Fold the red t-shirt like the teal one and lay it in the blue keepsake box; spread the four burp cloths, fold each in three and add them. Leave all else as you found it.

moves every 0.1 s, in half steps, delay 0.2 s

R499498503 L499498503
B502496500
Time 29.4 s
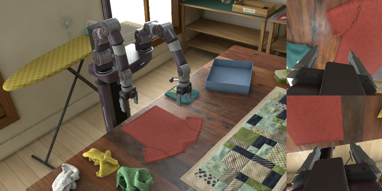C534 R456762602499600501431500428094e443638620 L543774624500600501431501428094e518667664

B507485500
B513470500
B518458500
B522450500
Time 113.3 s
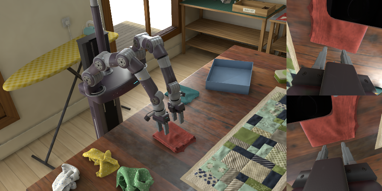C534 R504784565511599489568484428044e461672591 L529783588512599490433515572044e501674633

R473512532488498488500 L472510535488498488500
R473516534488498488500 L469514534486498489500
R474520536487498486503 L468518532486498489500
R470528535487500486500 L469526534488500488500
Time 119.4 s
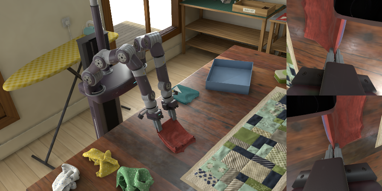C534 R499786572520596482567473431007e462666595 L524785596520596482433527569008e499666632

R505466496511500510500 L506464495509500511500
R507460497512500512500 L503462492510500513500
R509454496515500513500 L505456491513500514500
R510446493515500513500 L508448490515500515500
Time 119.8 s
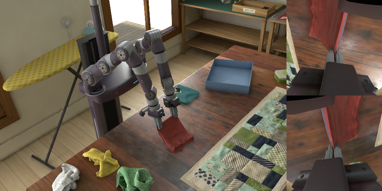C534 R500780571512599488568483429007e460663594 L525778595513598488431518570008e499663634

R510444493515498515500 L508446490516500517500
R510448493515498515500 L509450491514500516500
R506468495 L505468496
L502486499503500503500
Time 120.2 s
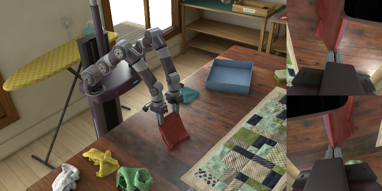C534 R502769570502600499570498429007e458661593 L527768593502600499430502571008e501662636

L498498501
hold
hold
R498496501501500502500
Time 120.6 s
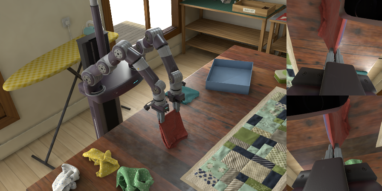C534 R503768569501600500570499429007e458661593 L527766592500600500430500571008e501663636

R498490501e504496498 L499490503e502494499
R498480501e502484499 L499480503e502482499
R499468503e502470499 L498468501e502470499
R497458503e502462499 L498458501e502462499
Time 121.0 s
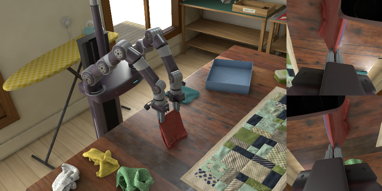C534 R503766569500600500570500429007e458659593 L528764592500600500430500571008e501661636

R496450502e500454500 L499448503e501456502
R498442501e498452501 L499442503e499450503
R498444501e498452501 L498446501e501452502
R497452503e502458499 L498452501e502456499
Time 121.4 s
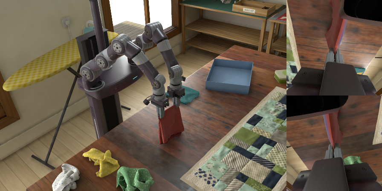C534 R503757569500600500570500429007e458653593 L528756592500600500430500571008e501654636

R498456501e502458499 L499456503e502458499
R498456501e502460499 L499456503e502458499
R498456501e502460499 L498454501e502458499
R499454503e502458499 L498452501e502458499
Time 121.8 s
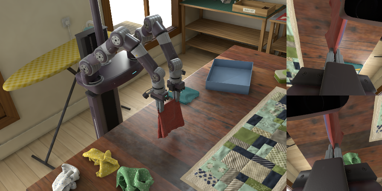C534 R503747569500600500570500429007e457643593 L528746592500600500430500571008e500644636

R499454503e502458499 L498454501e502458499
R498452501e502458499 L497454503e502458499
R496456502e502458499 L499456503e502458499
R498454501e502456499 L498452501e502458499
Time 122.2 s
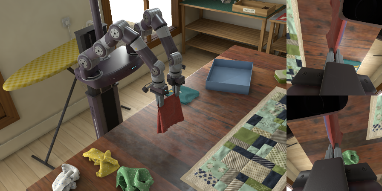C534 R503737569500600500570500429007e457631593 L527735592500600500430500571008e500632637

R499454503e502458499 L498454501e502458499
R498454501e502458499 L499456503e502460499
R496460502e504460498 L499458503e503460497
R498468501e506464495 L497468503e504464494
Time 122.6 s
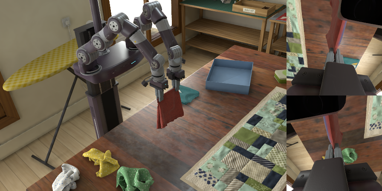C534 R503727569500600500570500429007e458622593 L528726592500600500430500571008e500623637

R499478503e505478498 L498478501e504476494
L498490501
hold
hold
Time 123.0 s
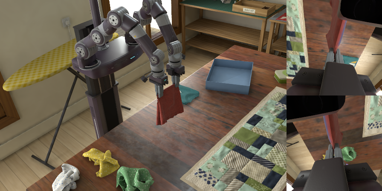C534 R503723569500600500570500429007e458616593 L527721592500600500430500571008e501617636

R496496502
hold
hold
hold
hold
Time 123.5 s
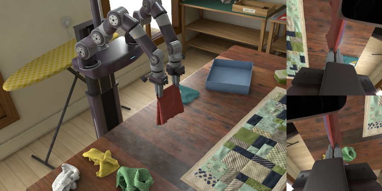C534 R503723569500600500570500429007e458616593 L527721592500600500430500571008e501617636

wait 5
B500503500
B500508500
B500514500
B500520500
B500526500
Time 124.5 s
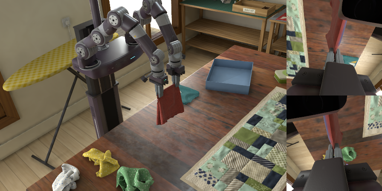C534 R504723570500600500570500429007e460616595 L528721593501600501430500571008e503617638

B500532500
B500538500
B500543500
B500547500
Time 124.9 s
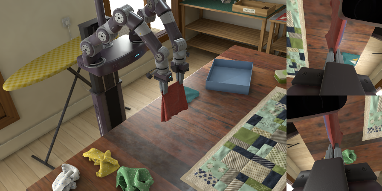C534 R511723577500600500570500429007e466616601 L535721600500600500430500571008e509617644

B500551500
B499556500
B499561500
B500564500
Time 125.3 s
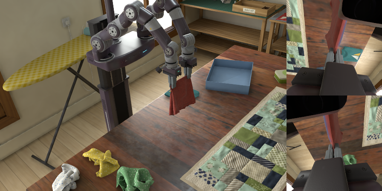C534 R526723593500600500570500429007e484616620 L551721616500600500430500571008e526617663

B500567499
B500569499
B500573500
B500573500
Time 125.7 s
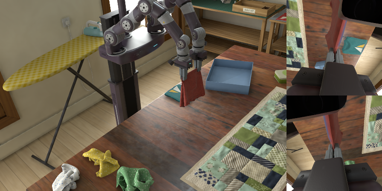C534 R545723613500600500570500428007e503616640 L569721636500600500430500571008e546617683

B499575500
B499576500
B500576500
B500577500
